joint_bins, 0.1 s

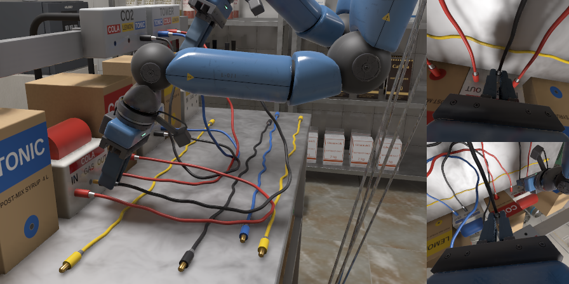R joints -38 15 115 -1 -98 42, 486 95 259, 42 31 -85, 1 94 34, 12. L joints 12 8 87 6 -71 -13, 572 303 52, 42 0 -91, 0 100 0, 12. Torso joints 753. Base. Camera 209 966 364, 24 -92 -31, -97 -25 0

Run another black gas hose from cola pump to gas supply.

128 128 128 128 128 128 0 128 131 124 128 129 128 0 128 128 128 128
